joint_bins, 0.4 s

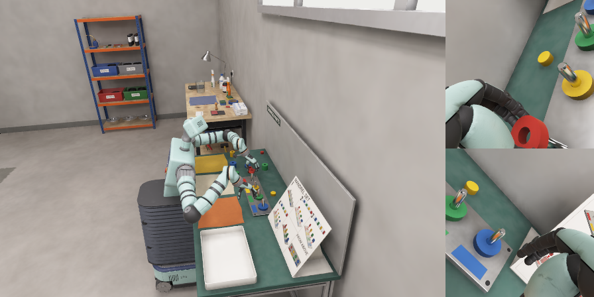R joints 7 83 40 128 113 -106 68, 439 -391 132, 0 0 -100, 100 0 0, 74, tips 12 -4 105, 18 82 106, 3 83 105. L joints 100 37 -60 103 90 -96 85, 539 -56 96, 0 0 -100, -85 53 -1, 34, tips 13 -14 104, 18 -61 106, 4 -62 105. Torso joints 124. Base. Camera 189 -1733 1131, 8 89 -45, 99 -12 -4

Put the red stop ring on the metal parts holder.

128 128 128 128 128 128 128 236 128 128 128 128 128 128 128 128 128 124 127 126 129 123 130 128 61 128 128 128 128 128 128 128 128 128 128 128 128 128
